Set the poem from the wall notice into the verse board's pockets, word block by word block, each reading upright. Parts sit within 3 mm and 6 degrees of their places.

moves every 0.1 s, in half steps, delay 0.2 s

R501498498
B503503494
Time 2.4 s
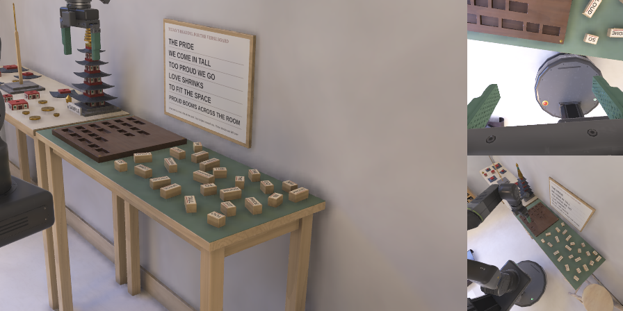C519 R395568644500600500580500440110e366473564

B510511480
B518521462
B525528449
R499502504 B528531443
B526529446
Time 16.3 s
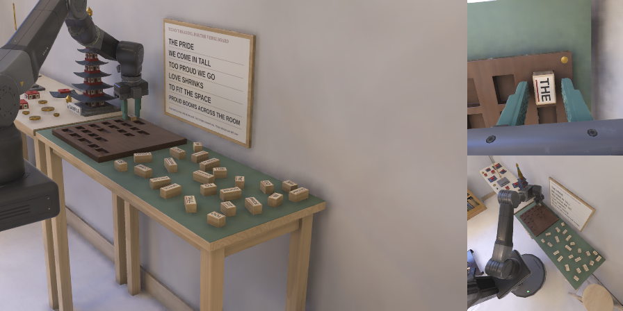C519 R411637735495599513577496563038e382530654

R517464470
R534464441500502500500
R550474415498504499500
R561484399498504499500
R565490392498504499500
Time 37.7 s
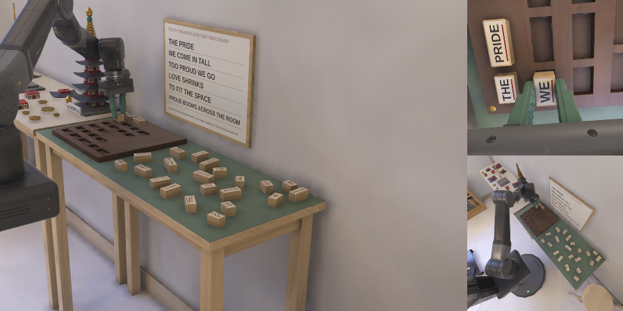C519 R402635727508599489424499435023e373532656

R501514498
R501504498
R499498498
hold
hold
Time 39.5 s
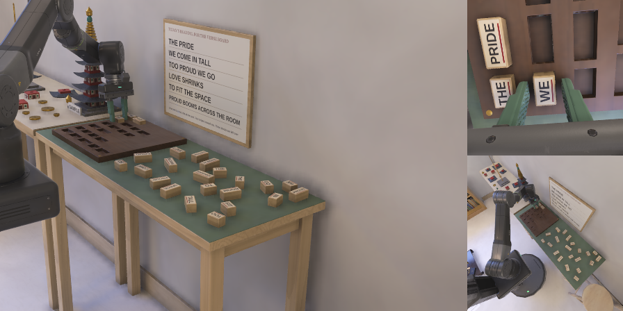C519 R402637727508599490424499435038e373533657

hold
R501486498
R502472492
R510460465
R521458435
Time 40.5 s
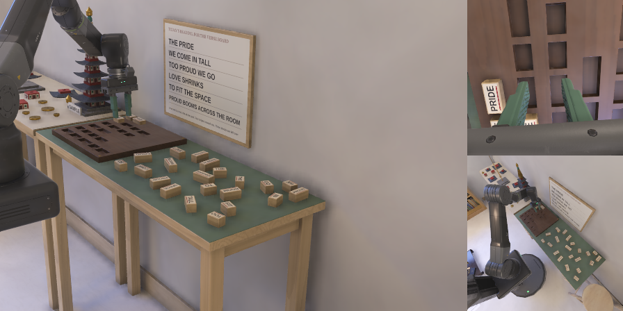C519 R410628704507599492425499434038e377513644

R541494374503496503500
R543496373503496503500
R543496373501498502500
R541498374501498502500
R541502374501496502500
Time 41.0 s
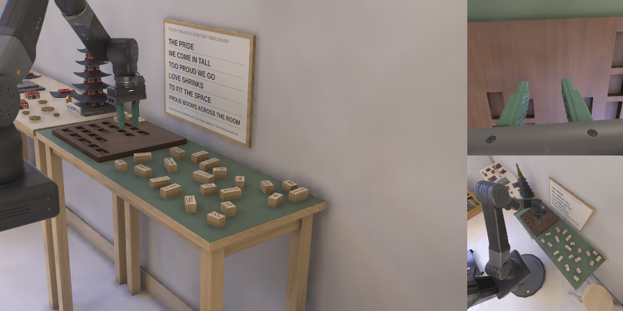C519 R422627669504600495427499432038e385497627

R541504372501496502500
R541504374504498501500
R539504380504498501500
R536506390501496502500
R531508409
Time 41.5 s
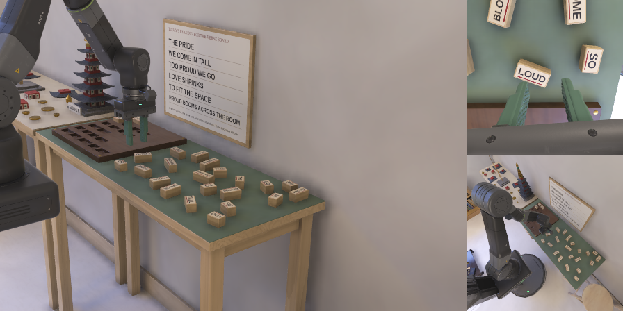C519 R434628635502600498429500430038e394489611

R523510428502498501500
R516510453502498501500
R508508473
R503504488
hold
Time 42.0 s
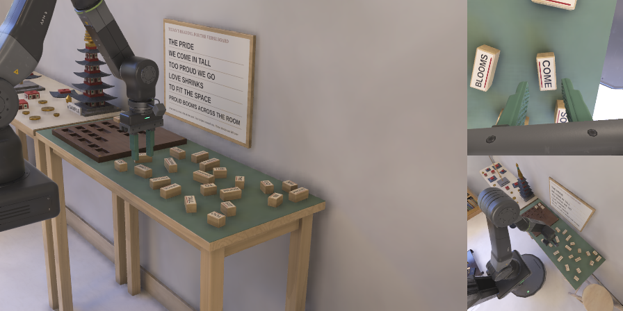C519 R441630615500600500431500428038e403487601

hold
hold
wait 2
R498500501
hold
hold
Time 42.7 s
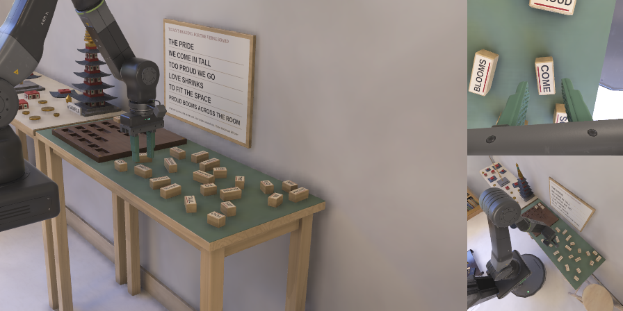C519 R441631614500600500431500428038e404488601

hold
R501510498
R501520498
R501528498
R499532498
R498526499
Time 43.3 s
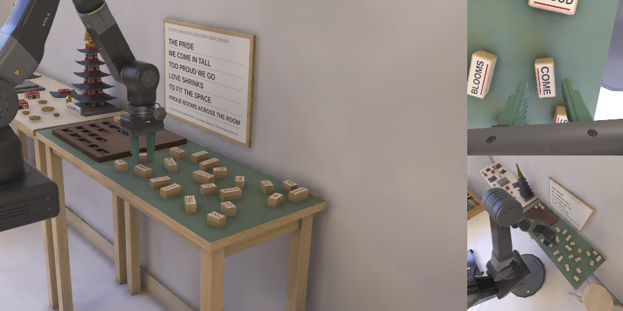C519 R441633614500600500431500428038e406489603

R498516499
hold
hold
R499498498500500500472
hold
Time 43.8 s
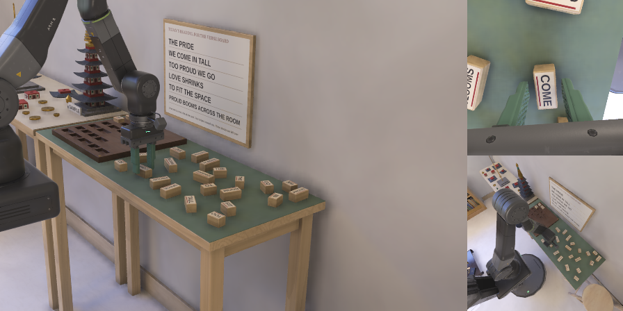C519 R441639614500600500431500428038e410493606

hold
hold
hold
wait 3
R498490499
R498480501
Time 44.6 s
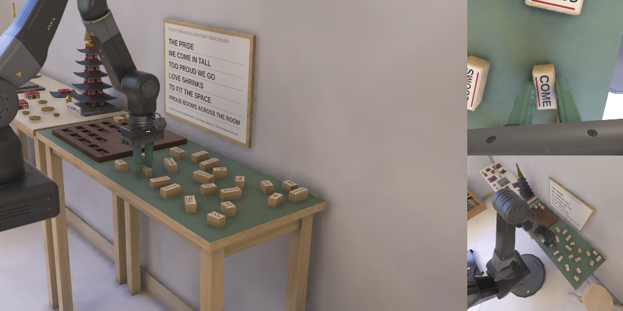C519 R441639614500600500431500428023e410493606

R495464509
R494452521500498500500
R487454544500490500500
R479466567500476500500
R475478580500456500500
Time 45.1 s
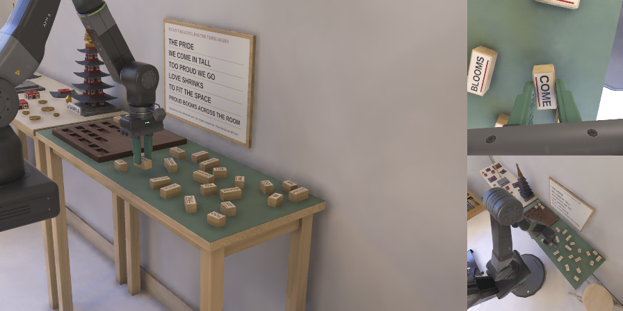C519 R440632616500600500431500428023e404489603

R475486585500438500500
R475492586502428501500
R473494586501424502500
R474494584499424502500
R475494585500424500500
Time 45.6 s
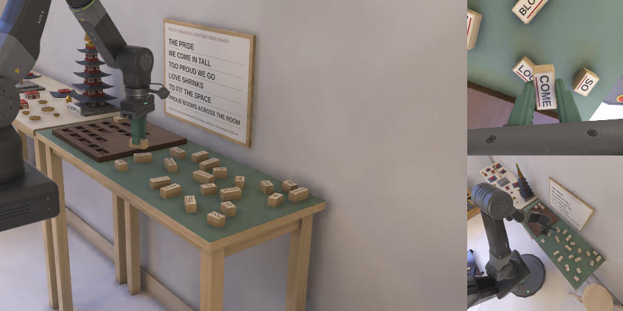C519 R434626638500600500471500404023e395488610

R475496585502424501500
R474498584502424501500
R474498584502424501500
R474498584502424501500
R474500584500422500500
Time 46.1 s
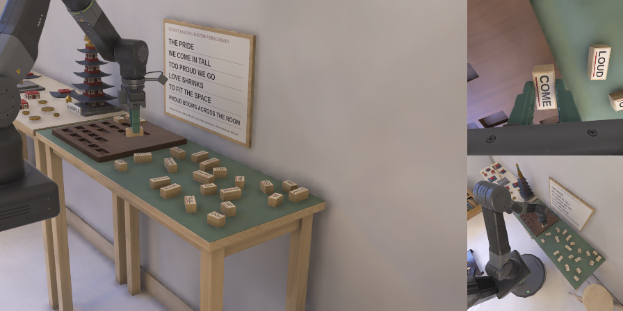C519 R427625662500600499543499410023e390493620

R475502585500422500500
R476502583502424501500
R474504582502424501500
R474504584500424500500
R475504585500424500500
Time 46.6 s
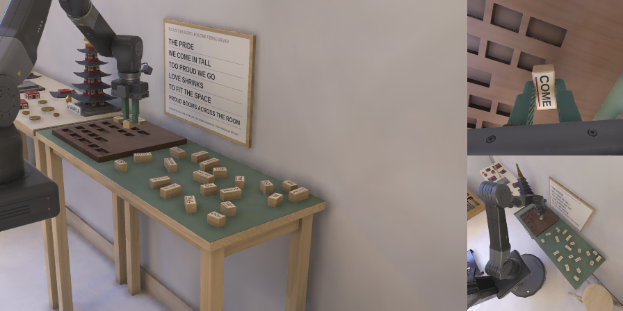C519 R420626686500600500593500462023e385501631

R477506579502424501500
R479506573502424501500
R483508560502432501500
R485510546502442501500
R490508528502458501500
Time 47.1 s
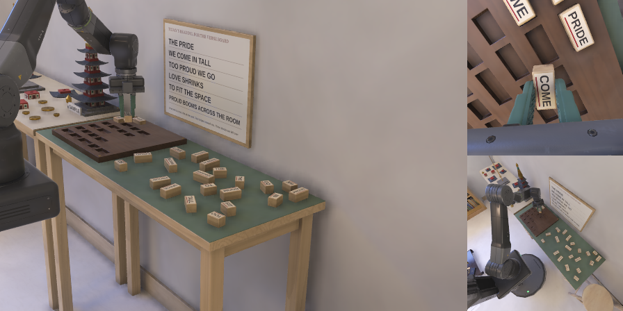C519 R413628709500600499594500534023e381513643

R496506513500474500500
R499502504500488500500
hold
hold
hold
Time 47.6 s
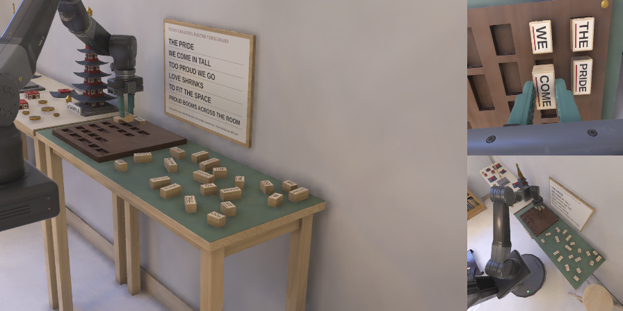C519 R411630717500600499576500564023e380518647

hold
hold
R501498496
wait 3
R499500498
R499504498
R501508498
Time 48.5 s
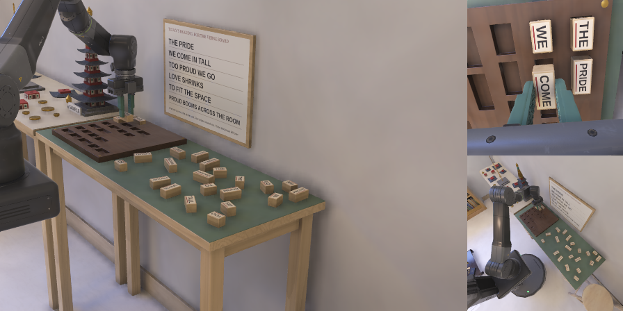C519 R411630716500600500577500564023e380518647

R501508498502500499500
R501508498
R499508498
R501508498
R501508498
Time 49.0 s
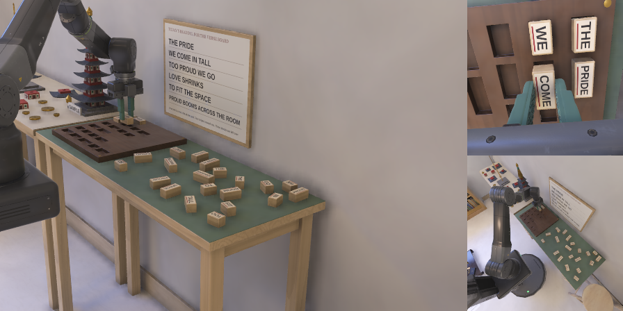C519 R411633716500600500577499564023e380519648

R501508498
R499508498
R499510498
R501512498
R501506498
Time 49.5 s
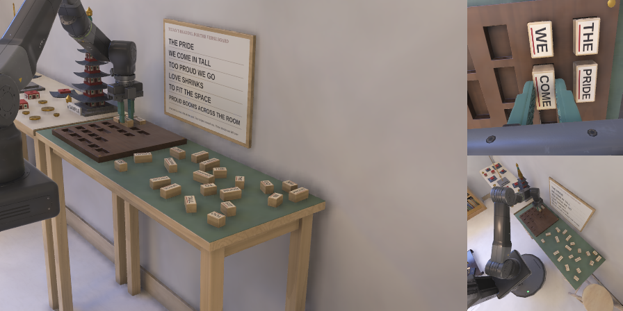C519 R411635716500600500577499564023e380520649

hold
hold
R499498498500500500515
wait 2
R501498498
hold
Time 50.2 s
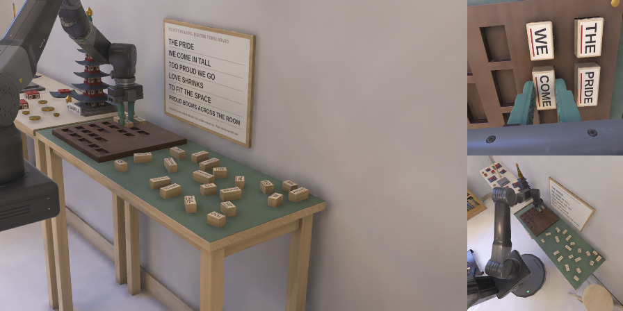C519 R411637716500600501577499564023e380521649

hold
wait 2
R501486496
R504472493
R520464473500504500500
R540464449500508500500
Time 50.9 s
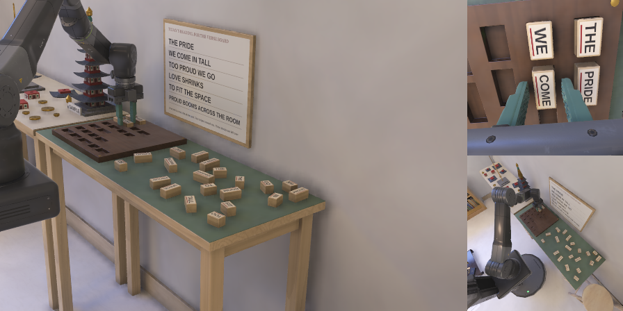C519 R411636716500600500577499564038e380521649

R560472424500514500500
R573482407500520500500
R579490400500522500500
R579492400500524500500
R579492400498524499500
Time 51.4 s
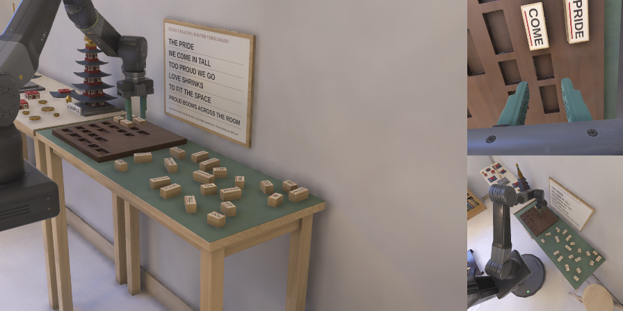C519 R424629701500600501583499556038e387510639

R581492401498524499500
R581494401500524500500
R581494401500524500500
R579494400500524500500
R579494400500524500500
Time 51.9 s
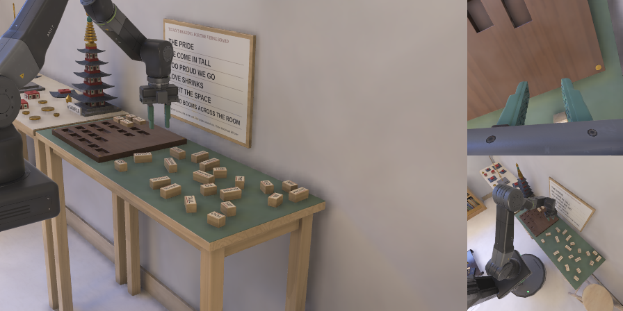C519 R446627674500600501593500535038e400503626

R579496400498524499500
R579498400498524499500
R578498402498524499500
R579500400498524499500
R581500401501524498500
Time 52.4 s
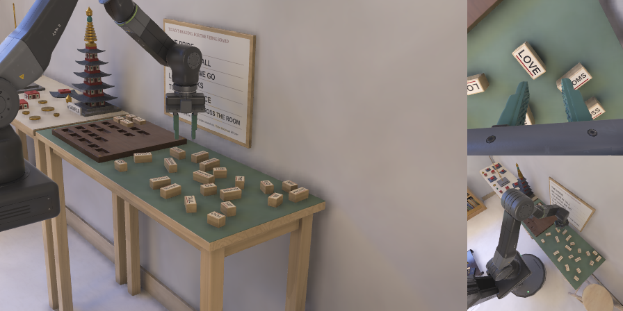C519 R468626646500600500599500513038e414500613

R580500403501524498500
R578502402498524499500
R578502402498524499500
R578502402500524500500
R578502402500524500500
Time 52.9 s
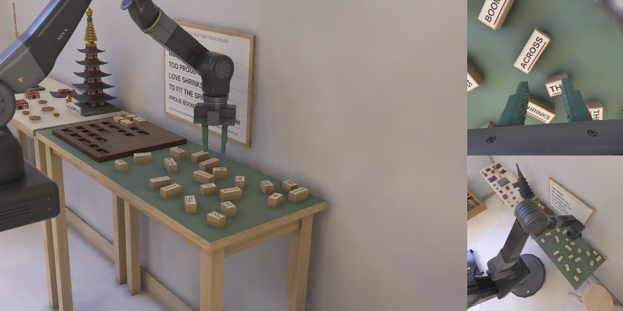C519 R491627619500600500599500490038e428503599

R578502402499524498500
R577504401499524498500
R575504407500524500500
R569504414500524500500
R556506429498522499500
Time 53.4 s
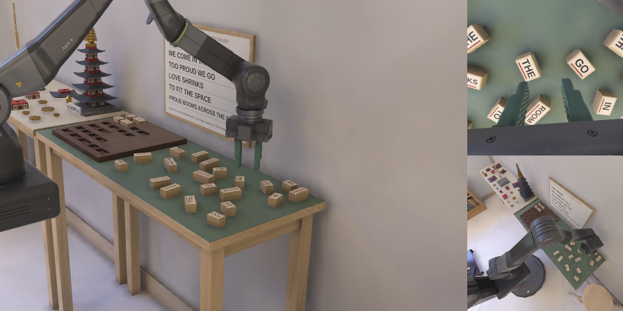C519 R513628592500600500594500467038e442510585

R543506446498518499500
R527506464499514498500
R514506479501508498500
R505502491
hold
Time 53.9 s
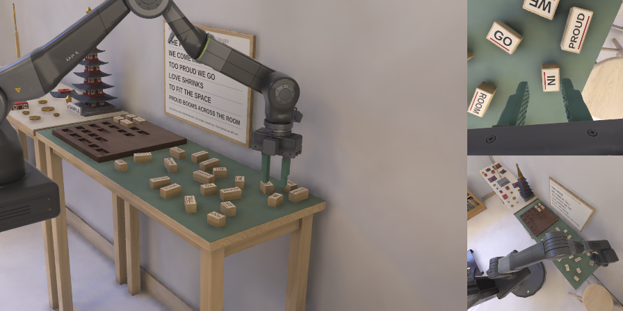C519 R528630574500600500586500450038e451519576

hold
hold
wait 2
R497498503
hold
R497498503
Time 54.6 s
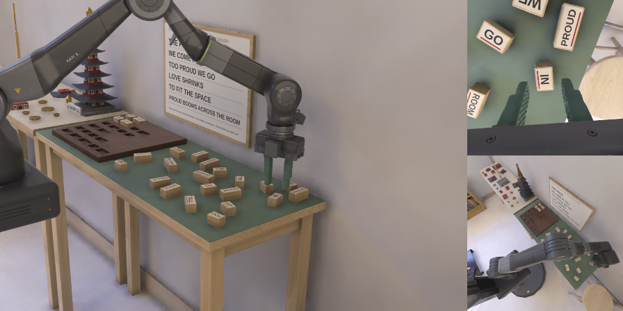C519 R529630573500600500586500449038e452520575

hold
hold
hold
R496508499
R496520499
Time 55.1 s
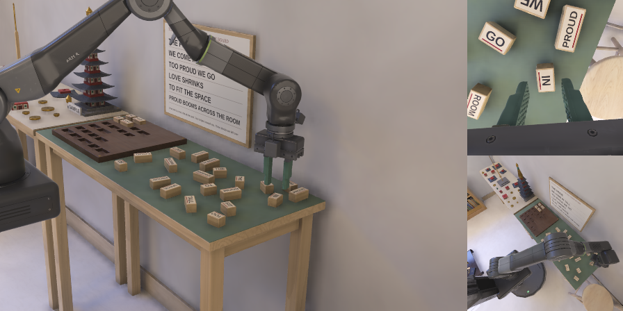C519 R529631574500600500586500449038e452520576

R499530498
R499532498
R496524499
R496514501
hold
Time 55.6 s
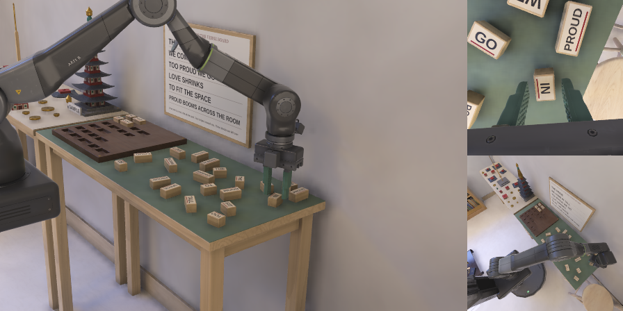C519 R529638573500600500586500449038e454523576

hold
R500498500498500499472
hold
hold
hold
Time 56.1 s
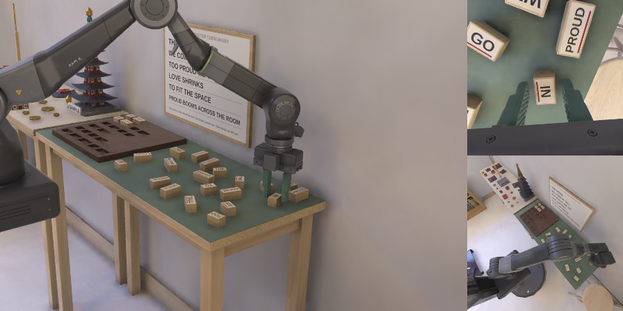C519 R529639573500600500586500449038e454524576

hold
hold
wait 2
R496486501
R495470503
R482452518
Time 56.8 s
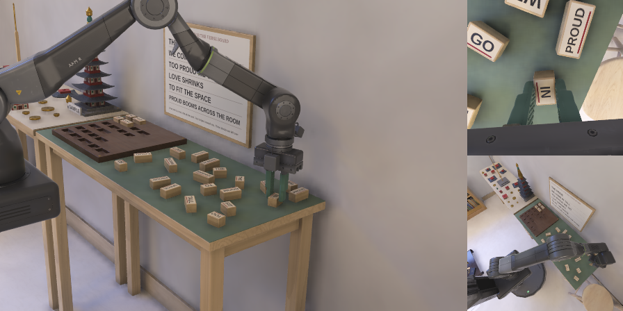C519 R529639573500600500586500449023e454524576

R466444538
R445456567500496500500
R426474589500492500500
R417484599500484500500
R415488600502476501500
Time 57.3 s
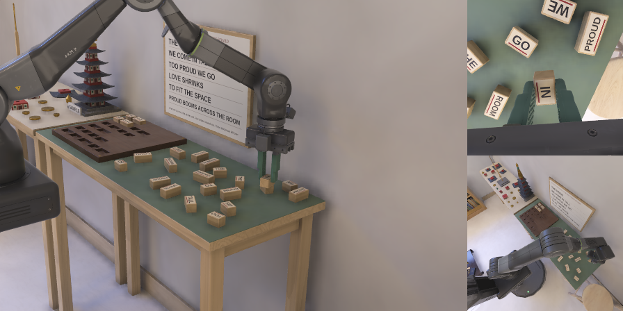C519 R522628582500600500587500450023e447514580

R417492599501474502500
R417494599499472502500
R417494601500472500500
R417494601502472501500
R415496598502472501500
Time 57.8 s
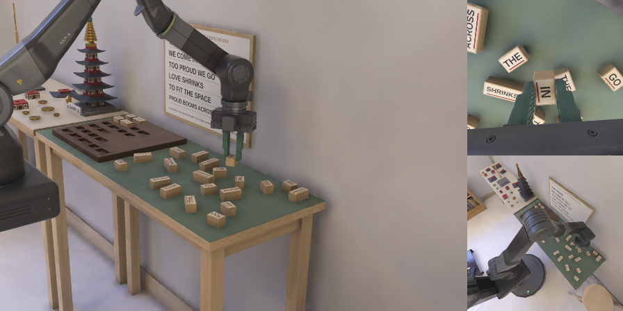C519 R499626609500600499595500469023e432504594

R417496599500472500500
R417498599500470500500
R417500601502470501500
R417498599502472501500
R417498599502472501500
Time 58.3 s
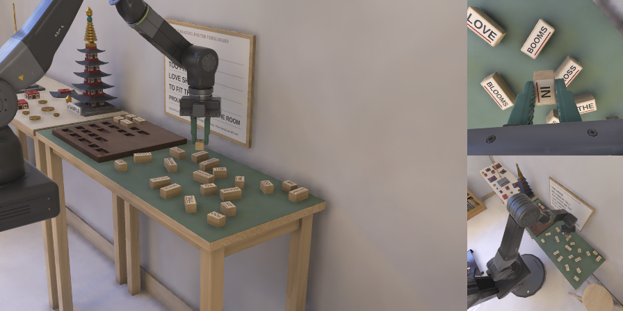C519 R476625637500600499600500497023e418500608

R417500599502472501500
R419502599500472500500
R419504599499472502500
R417504599501472502500
R418504597502472501500
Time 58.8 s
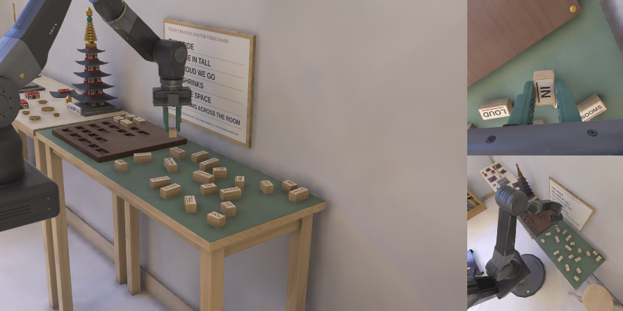C519 R453625665501600500597499524023e404501622

R418504597502472501500
R421506592500472500500
R429506586500472500500
R440506570502474501500
R453508553502478501500
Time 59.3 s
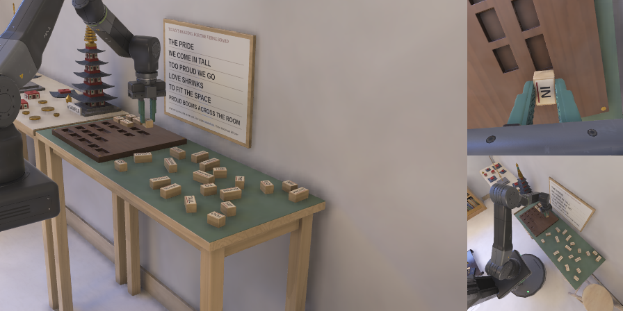C519 R431627692500600499587500549023e391507635

R471508535502484501500
R484510518502492501500
R494504507502496501500
hold
R499498498500500500500
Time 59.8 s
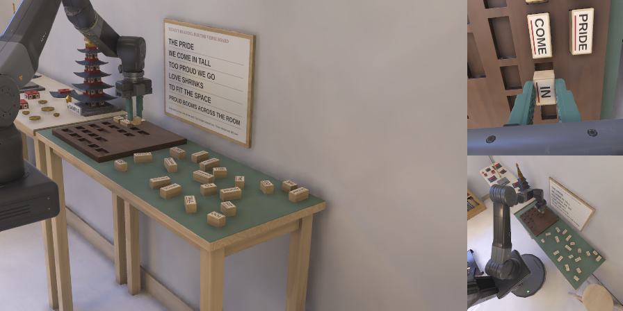C519 R420630706500600500577500564023e385513642

hold
R501500498
R501510498
R500520500
R500514500
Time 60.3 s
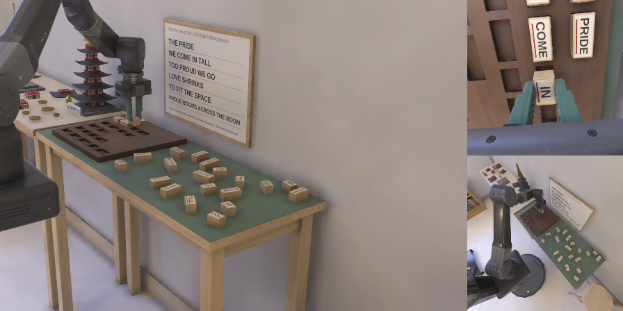C519 R419631706500600500577500564023e385513643

hold
hold
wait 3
R501498496
R502498494
hold
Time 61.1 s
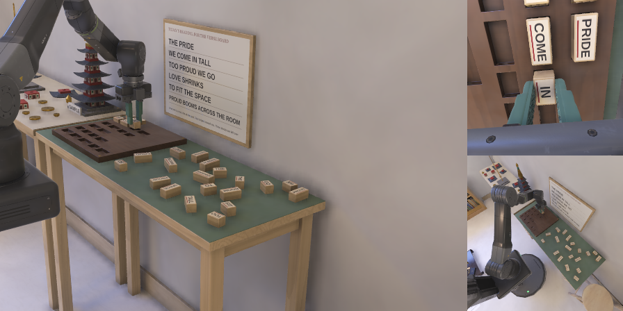C519 R419633707500600500577500564023e385515644

hold
hold
R499500498
R499504498
R501506498
R501506498
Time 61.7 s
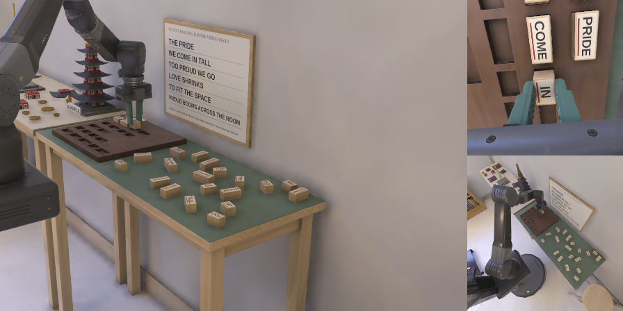C519 R419634706500600500577500564023e385515644

R501506498
R499506498
R499506498
R501506498
R501504498
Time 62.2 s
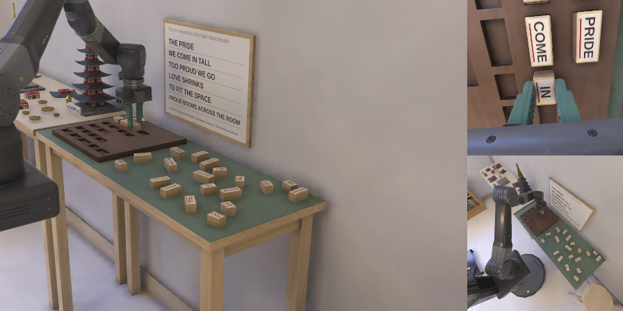C519 R419636706500600500577500564023e385516645

hold
hold
R499498498500500500515
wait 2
R501498498
hold
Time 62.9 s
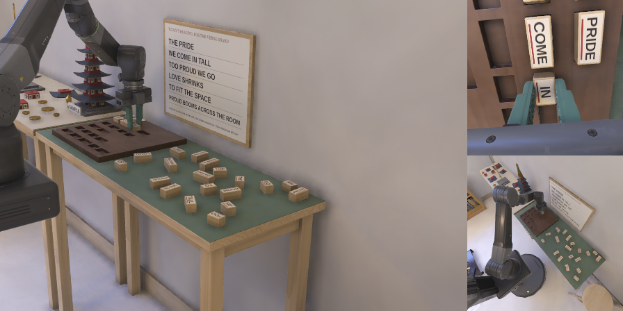C519 R419637706500600500577500564023e385517645

hold
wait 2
R501486496
R502474492
R511464468500502500500
R522462440500504500500
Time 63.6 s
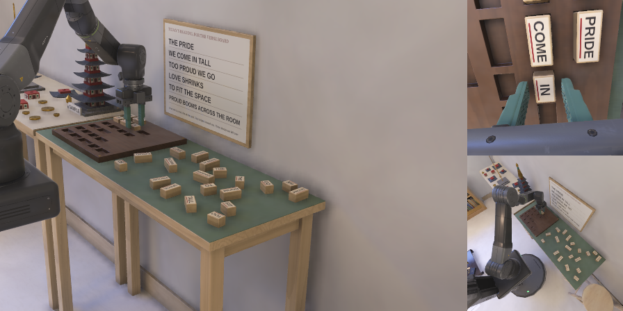C519 R420635706500600500577500564038e385516645

R534470412500508500500
R541482393500510500500
R546488384500510500500
R547490382500512500500
R547492382500512500500
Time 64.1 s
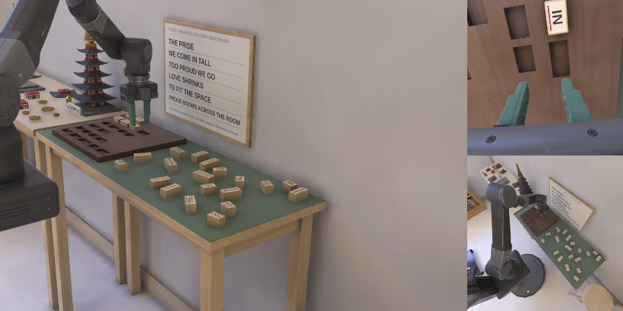C519 R428628685500600500580500559038e389505633

R544494384498512499500
R544494384498512499500
R547494382500512500500
R547496382500512500500
R546498384498512499500
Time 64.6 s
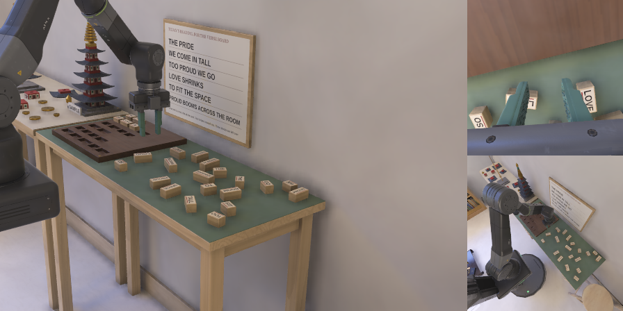C519 R441626653500600500587500550038e398495618

R546498384498512499500
R545498382498510499500
R546500384499510498500
R546502384498512499500
R546502384500512500500
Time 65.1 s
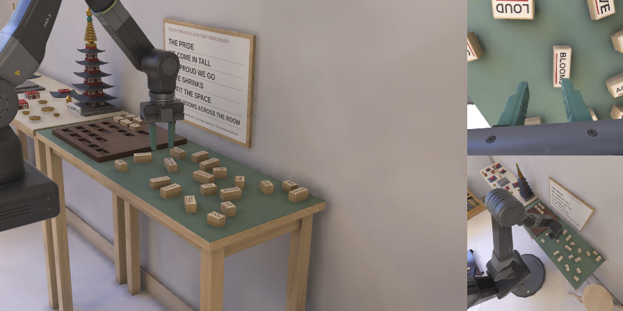C519 R454626621500600500592500540038e407490602

R546502384500512500500
R546504384498512499500
R546506386498512499500
R544506390499512498500
R540506397499512498500
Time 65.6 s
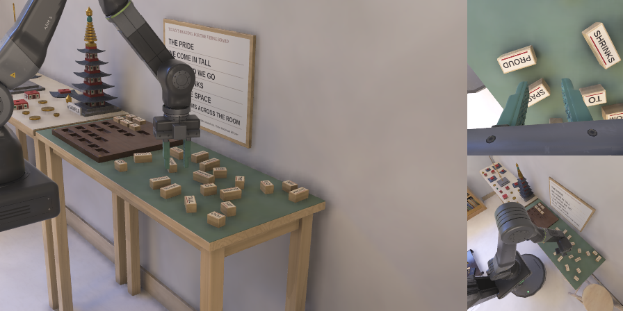C519 R467627589499600500596501529038e418489586

R533506414498510499500
R527506435498508499500
R516508459498506499500
R509506476
R503502488
